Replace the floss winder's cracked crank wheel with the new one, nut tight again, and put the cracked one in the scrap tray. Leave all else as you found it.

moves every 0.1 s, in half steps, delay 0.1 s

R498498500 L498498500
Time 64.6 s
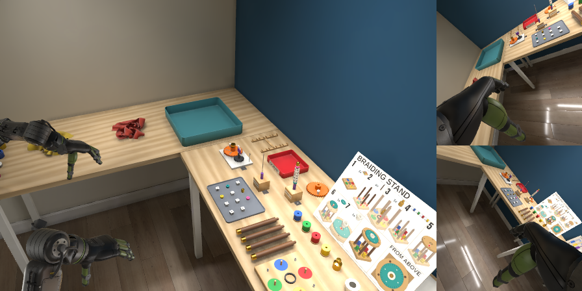C534 R422687391499600499565501576096t515488623i521606624m504606625r487607622l472604602e397691321 L376682492500600501435500424096t515512623i521394624m504394625r487393622l472396602e293655507

R498494500 L498496500
R498486502e500490500 L498486500e502488498
R498474502e498476498 L498474500e502476500
R498464502e498466498 L498464502e502464500
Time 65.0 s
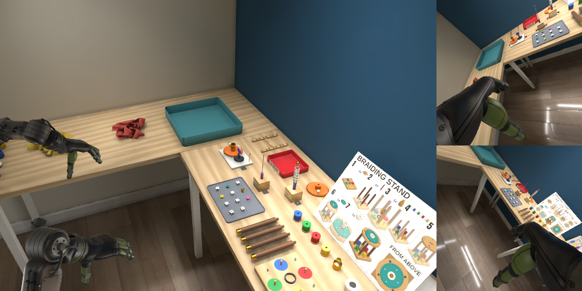C534 R422684391499600499565501576096t515488623i521606624m504606625r487607622l472604602e397688321 L376679491500600501435500424096t515512623i521394624m504394625r487393622l472396602e294653507

R498456500e498460498 L498458502e500458498
R498446500e504456504 L498448502e502454496
R498444500e504452504 L496444500e502452496
R498450502e500454500 L498450500e502454498
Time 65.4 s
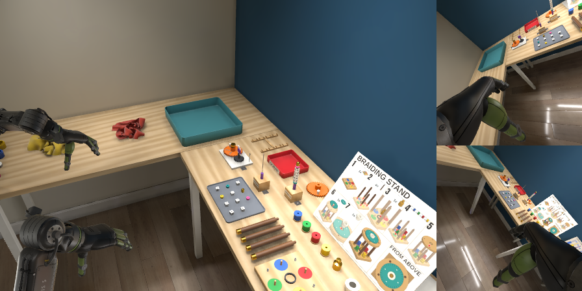C534 R422673391499600500565501576096t515488623i521606624m504606625r487607622l472604602e398679322 L376669492500600501435500424096t515512623i521394624m504394625r487393622l472396602e293643507

R496458500e498458498 L498456500e502456498
R496456500e498460498 L498458500e502458498
R498456500e500460500 L498456500e502458498
R498458500e498460500 L498458500e502460500
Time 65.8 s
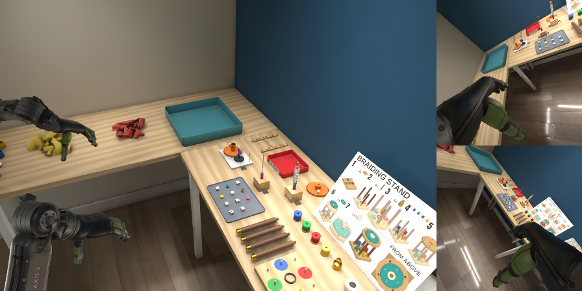C534 R422664391499600499565501576096t515488623i521606624m504606625r487607622l472604602e398669322 L376660491500600501435500424096t515512623i521394624m504394625r487393622l472396602e294634507

R498454500e500458500 L496456500e502456500
R498452500e500456500 L496454502e500454500
R496450502e500454500 L496450502e500454498
R496458502e498460498 L498458500e502458498
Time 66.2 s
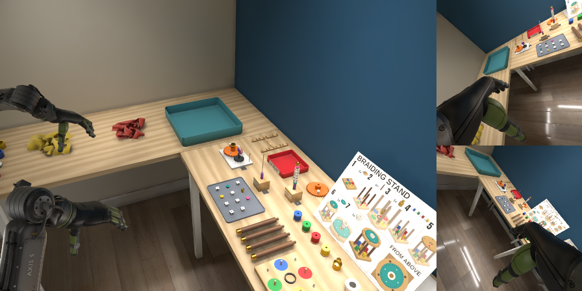C534 R422655392499600499565501576096t515488623i521606624m504606625r487607622l472604602e398660322 L376650492500600501435500424096t515512623i521394624m504394625r487393622l472396602e293624507

R496458500e498460498 L498458500e502458498
R498456498e498460498 L498458500e502458498
R498458500e498460498 L496458500e502460500
R496454500e500460500 L496456500e502458500
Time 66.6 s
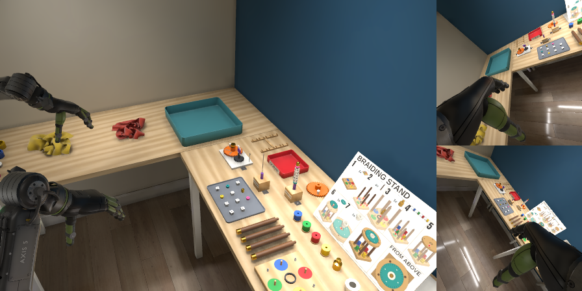C534 R422646392499600499565501576096t515488623i521606624m504606625r487607622l472604602e397651322 L376642492500600501435500424096t515512623i521394624m504394625r487393622l472396602e293615507

R496456500e498460498 L496456500e502456500
R496466500e494462494 L496466500e502460502
R496478500e494476494 L496478500e502474502
Re498490498 Le502488498
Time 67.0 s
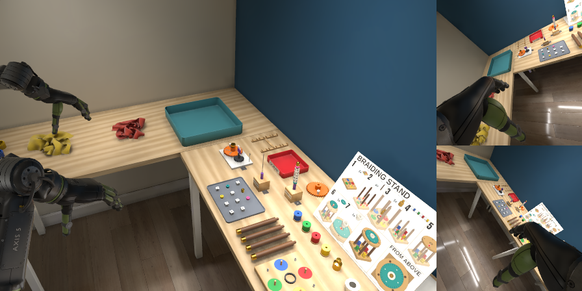C534 R422639392499600499565501576096t515488623i521606624m504606625r487607622l472604602e397643321 L376635492500600501435500424096t515512623i521394624m504394625r487393622l472396602e293607507

hold
hold
hold
hold
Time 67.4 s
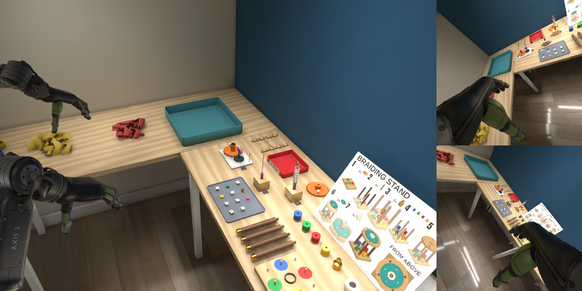C534 R422639392499600499565501576096t515488623i521606624m504606625r487607622l472604602e397643321 L376634492500600501435500424096t515512623i521394624m504394625r487393622l472396602e293607507

hold
Lr500501500
Li501500500m501500500r500518501l500505503
Li502500500r501548490l503533506
Li502500500m502500500r502562461l507560489
Lr502542450l507556459
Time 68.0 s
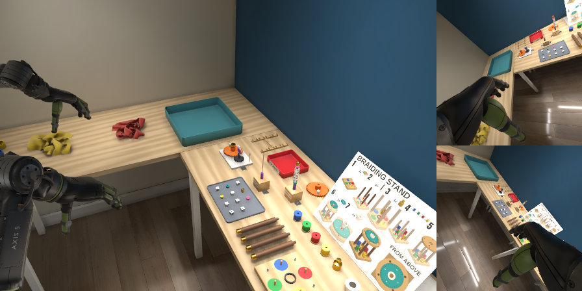C534 R422639392499600499565501576096t515488623i521606624m504606625r487607622l472604602e397643321 L376634492500600501435500424096t515512623i523395624m505394625r488431617l474419609e293607507

Lr501515460l502527455
Lr501502482l501504474
Lr500500494
Ll501500498
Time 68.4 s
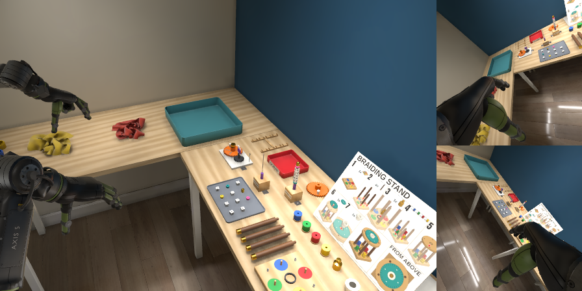C534 R422639392499600499565501576096t515488623i521606624m504606625r487607622l472604602e397643321 L376634492500600501435500424096t515512623i523394624m506394625r490460568l478461564e293607507

Rr500499500 Lr500500498
Ri501500500m501500500r500482501l500495503 Ll500500498
Ri502500500r501452490l503467506 Ll500500498
Ri502500500m502500500r502439461l507440489 Ll500500498
Rr502458450l507444459
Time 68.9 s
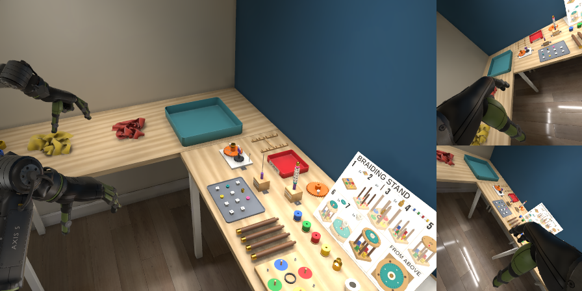C534 R422639392499600499565501576096t515488623i523605624m505606625r488569617l474581609e397643321 L376634492500600501435500424096t515512623i523394624m506394625r490460566l479461561e293607507

Rr501484463l502473455
Rr501498482l501496474
hold
Rr500501496l501500498
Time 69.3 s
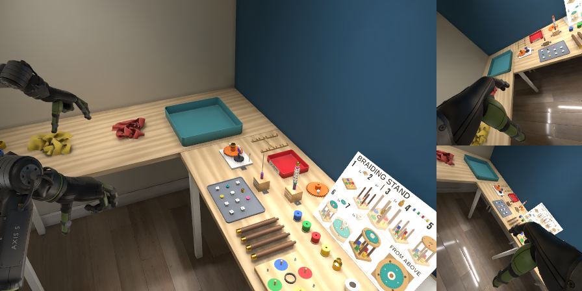C534 R422639392499600499565501576096t515488623i523606624m506606625r490540569l478539564e397643321 L376634492500600501435500424096t515512623i523394624m506394625r490460566l479461560e293607507

Rr500500498
R498498500l500500498
R498502500r500500499l500500498
R498506500500502502500l500500498
R498508502
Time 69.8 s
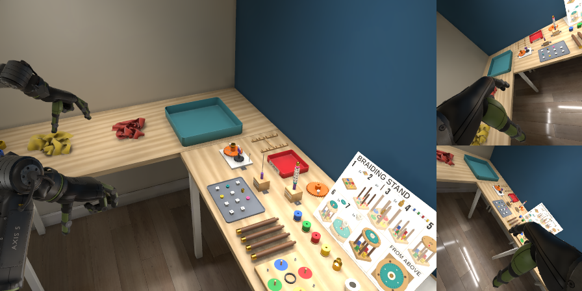C534 R422640392499600499565501576096t515488623i523606624m506606625r490540566l479539561e397644321 L376634492500600501435500424096t515512623i523394624m506394625r490460566l479461560e293607507

R500510502502502502500
R500514504502504502500e498516502
R500518504502504502500e500520502
R500520506502502502500e498520500
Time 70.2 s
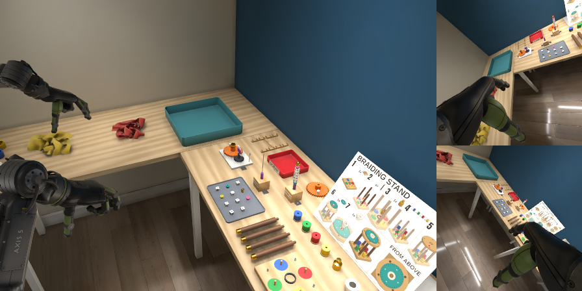C534 R423643392497600500566502575096t515488623i523606624m506606625r490540566l479539560e396646321 L376634492500600501435500424096t515512623i523394624m506394625r490460566l479461560e293607507

R497522510502502504500e500520502
R497524512504502504500e500522504
R497526516504502504500e502524506
R495528520502500506500e504526506
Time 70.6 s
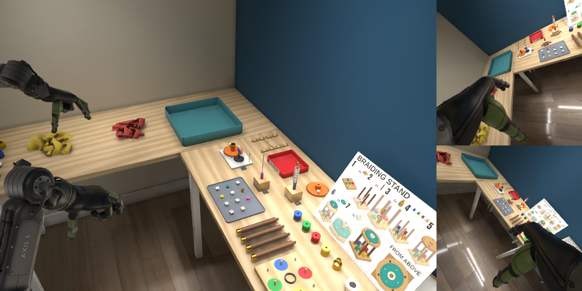C534 R423648395494600502567502574096t515488623i523606624m506606625r490540566l479539560e396651321 L376634492500600501435500424096t515512623i523394624m506394625r490460566l479461560e293607507

R493530524504500506500e505526512
R490530528504498506500e505528512
R488530531504496504500e507530516
R486530537504496504500e511530523
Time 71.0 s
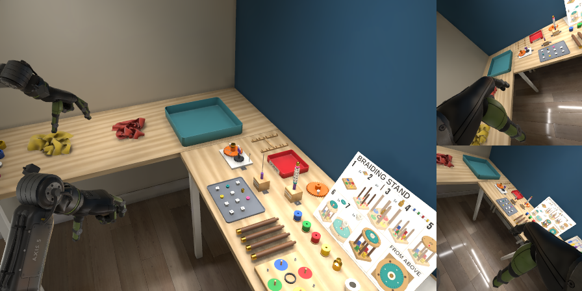C534 R422655400489599504567504575096t515488623i523606624m506606625r490540566l479539560e398656324 L376634492500600501435500424096t515512623i523394624m506394625r490460566l479461560e293607507

R484528541504494504500e513528525
R480526545504492504500e514526529
R475524549504492504500e514526529
R471522553504490502500e516524533
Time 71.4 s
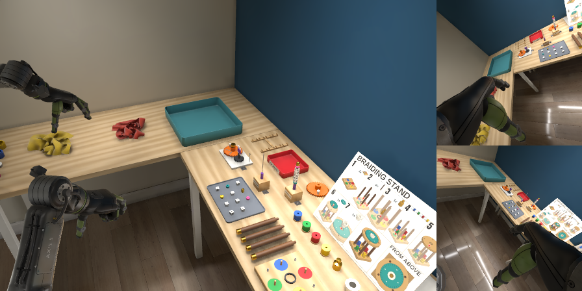C534 R418662409486599506563504578096t515488623i523606624m506606625r490540566l479539560e401661330 L376634492500600501435500424096t515512623i523394624m506394625r490460566l479461560e293607507

R469520554504488500500e516520533
R467518556504486500500e518518539
R463514556502486500500e520514539
R461512556502486498500e520508541
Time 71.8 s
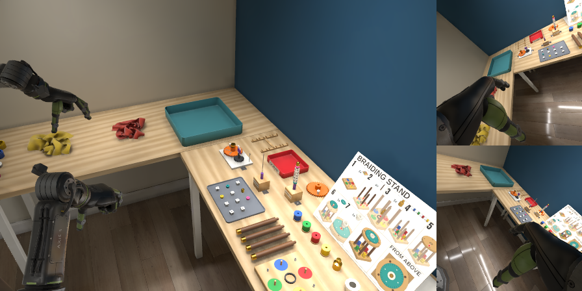C534 R412666421484599507555503583096t515488623i523606624m506606625r490540566l479539560e405664338 L376634492500600501435500424096t515512623i523394624m506394625r490460566l479461560e293607507

R459508554502484496500
R457506552502484496500e520500543
R457506548500486496500e520496541
R458506544498486494500e520492539
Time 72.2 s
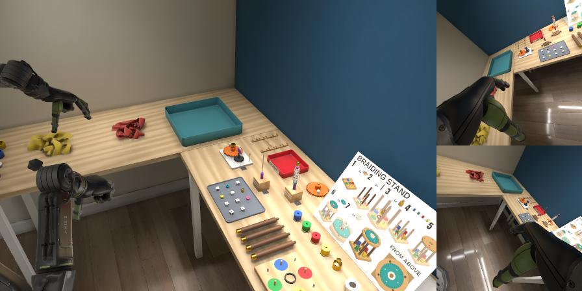C534 R403669433486599506545501589096t515488623i523606624m506606625r490540566l479539560e409664348 L376634492500600501435500424096t515512623i523394624m506394625r490460566l479461560e293607507

R460502540498484494500e518486535
R462502534500486492500e512486531
R462502530500488492500e513484527
R465502526498488492500e512482529
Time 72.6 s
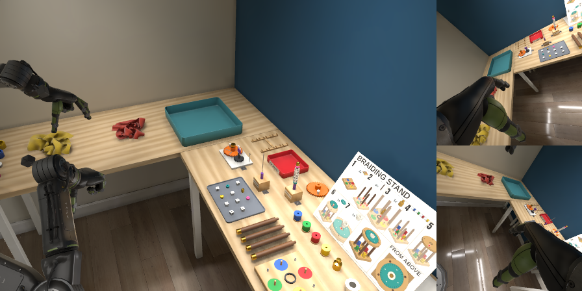C534 R395670441491600504536500593096t515488623i523606624m506606625r490540566l479539560e413661355 L376634492500600501435500424096t515512623i523394624m506394625r490460566l479461560e293607507

R469502522498488494500e511484527
R473500519498490494500e509484523
R475502515498492494500e507484520
R479500513498494494500e507484516
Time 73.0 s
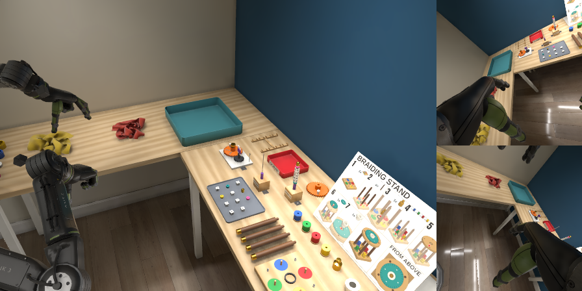C534 R390671445496600501528500596096t515488623i523606624m506606625r490540566l479539560e415657360 L376634492500600501435500424096t515512623i523394624m506394625r490460566l479461560e293607507

R481500509498494494500e505486512
R486500507e503490510
R488500505500496496500e502490508
hold
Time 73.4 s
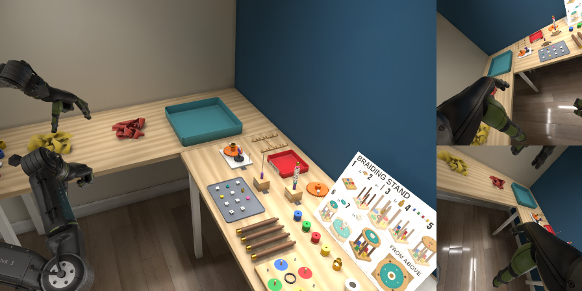C534 R387672447499600500525500597096t515488623i523606624m506606625r490540566l479539560e416655363 L376634492500600501435500424096t515512623i523394624m506394625r490460566l479461560e293607507

hold
R496498500500500500500
hold
hold
R498498500
hold
hold
R496496500
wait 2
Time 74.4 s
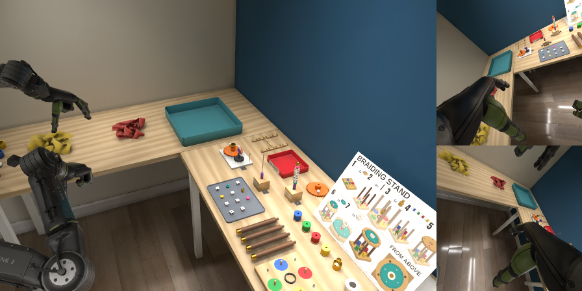C534 R386672447500600500524500597096t515488623i523606624m506606625r490540566l479539560e416654363 L376634492500600501435500424096t515512623i523394624m506394625r490460566l479461560e293607507

hold
B501500500
B505500498
R496498500 B510499497
B514499495
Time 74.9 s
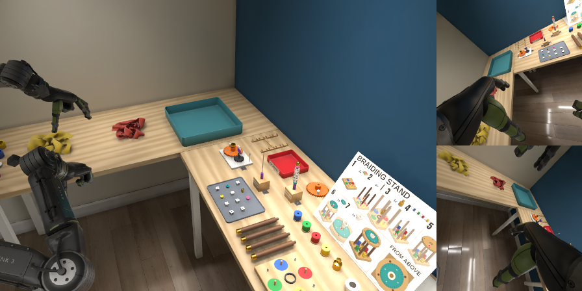C534 R387671448500600500524500597096t515488623i523606624m506606625r490540566l479539560e417654364 L377634492500600501435501424096t515512623i523394624m506394625r490460566l479461560e295607508

B519499494
B524499491
B528498490
B532498489
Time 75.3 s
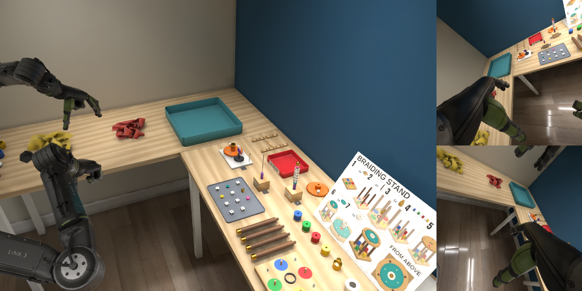C534 R395671453500600500526500596096t515488623i523606624m506606625r490540566l479539560e423654368 L387634498500600501433500426096t515512623i523394624m506394625r490460566l479461560e305607515

B536498488
B540498486
B544497485
B547497484
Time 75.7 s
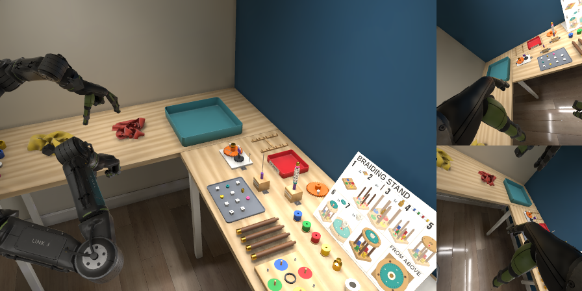C534 R409671460500600500530500595096t515488623i523606624m506606625r490540566l479539560e433654375 L402634506500600501430500429096t515512623i523394624m506394625r490460566l479461560e321607527

B550497483
B553497481
B555496481
B557496480
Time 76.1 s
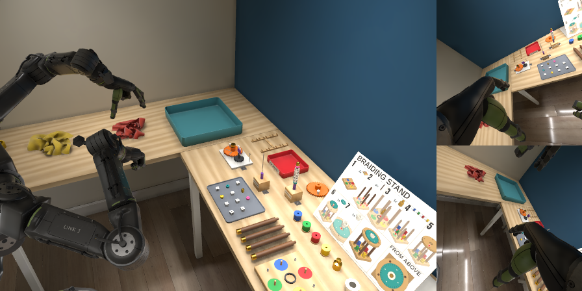C534 R428672470500600500535500594096t515488623i523606624m506606625r490540566l479539560e447654383 L423634516500600501426500432096t515512623i523394624m506394625r490460566l479461560e344607541

B558496480
B560496479
B561496479
B562496479
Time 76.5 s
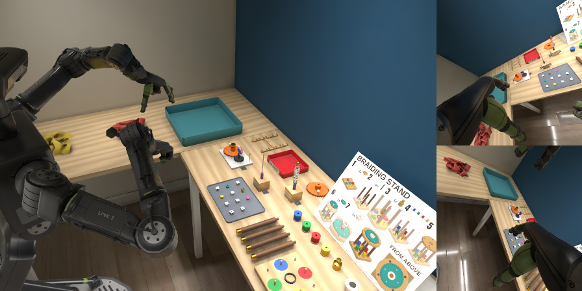C534 R450671479500600500541500591096t515488623i523606624m506606625r490540566l479539560e464654391 L448634525500600501422500437096t515512623i523394624m506394625r490460566l479461560e370607556

B561496479
B562496479
B561496479
B561496479
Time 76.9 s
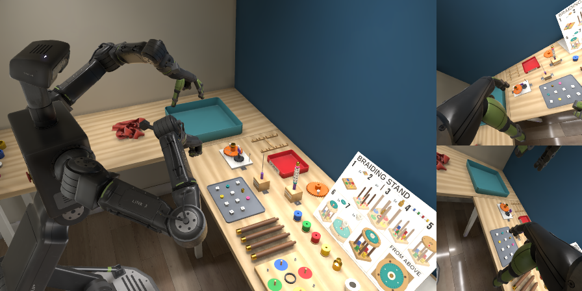C534 R474671488500600500547500588096t515488623i523606624m506606625r490540566l479539560e482654399 L475634534500600501418500442096t515512623i523394624m506394625r490460566l479461560e399607569

B559496479
B557496480
B555496481
B553497482
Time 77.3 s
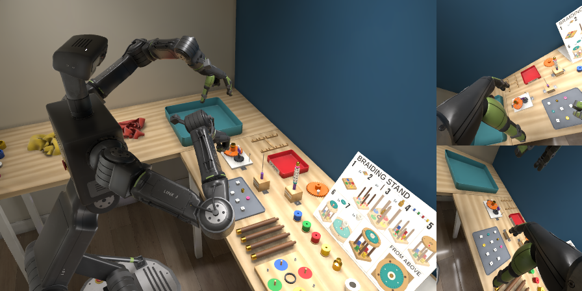C534 R496672494500600500552500585096t515488623i523606624m506606625r490540566l479539560e499654405 L500635540500600501415500447096t515512623i523394624m506394625r490460566l479461560e426607580

R496496500 B551497482
B547497484
B544497485
B540498486
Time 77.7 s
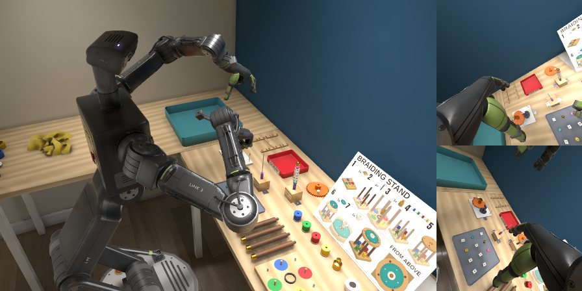C534 R515671499500600500556500583096t515488623i523606624m506606625r490540566l479539560e513654410 L521634544500600501413500452096t515512623i523394624m506394625r490460566l479461560e449607588

B537498487
L494496500 B533498489
B529498490
B524498491
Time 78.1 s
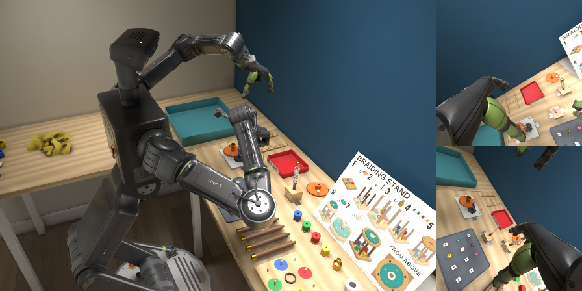C534 R529671501500600500559500581096t515488623i523606624m506606625r490540566l479539560e524654412 L536634546500600501411500455096t515512623i523394624m506394625r490460566l479461560e466607592

B520499493
B515499495
B511500496
B506500498
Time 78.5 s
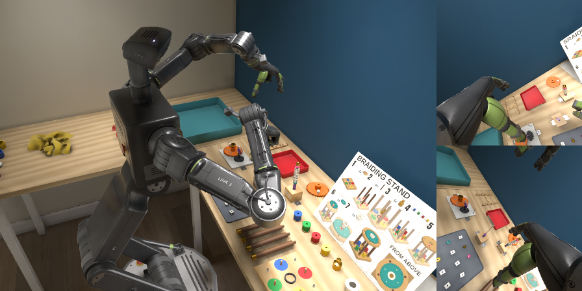C534 R535671502500600500561500580096t515488623i523606624m506606625r490540566l479539560e529654413 L544634547500600501410500456096t515512623i523394624m506394625r490460566l479461560e474607594

hold
hold
hold
hold
